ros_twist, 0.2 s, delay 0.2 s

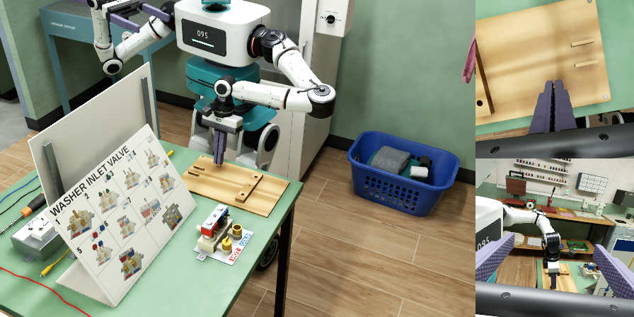R 306 -82 429, -2 99 -12, 100 3 3, 128. L 357 234 41, 20 3 -98, 13 -99 0, 3. Base. Camera 1347 1070 992, -64 -49 -59, -61 79 0

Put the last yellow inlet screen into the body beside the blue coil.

right_twist: {linear: {x: 0.000, y: 0.000, z: 0.000}, angular: {x: 0.00, y: 0.00, z: 0.00}}
right_gripper: {position: 0.128}
left_twist: {linear: {x: 0.142, y: 0.154, z: 0.068}, angular: {x: 0.00, y: -0.01, z: 0.04}}
left_gripper: {position: 0.000}
cmd_vel: {linear: {x: 0.000, y: 0.000}, angular: {z: 0.00}}
